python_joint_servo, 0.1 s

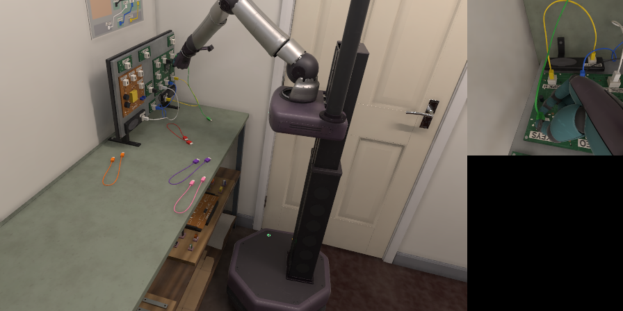R joints 14 56 -24 79 -54 0 -93, 663 -420 1135, 64 -77 -4, 5 9 -99, 1, tips 14 36 125, 16 58 126, 7 45 62, -10 43 55, -22 42 51. Torso joints 865. Base. Camera 120 1258 1667, 11 -84 -53, -98 -17 7
arm.servo_j([0.245, 0.970, -0.419, 1.373, -0.940, 0.007, -1.618])
arm.gripper.move(0.001)
arm.move_thumb(0.014, 0.036, 0.125)
arm.move_index(0.016, 0.058, 0.126)
arm.move_middle(0.007, 0.045, 0.062)
arm.move_ring(-0.010, 0.043, 0.055)
arm.move_little(-0.022, 0.042, 0.051)
torso.move(0.865)
base.move(0.000, 0.000, 0.000)

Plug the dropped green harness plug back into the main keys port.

arm.servo_j([0.257, 0.974, -0.399, 1.354, -0.945, 0.023, -1.622])
arm.gripper.move(0.000)
arm.move_thumb(0.017, 0.051, 0.120)
arm.move_index(0.018, 0.045, 0.122)
arm.move_middle(0.007, 0.045, 0.063)
arm.move_ring(-0.010, 0.043, 0.056)
base.move(0.000, 0.000, 0.001)
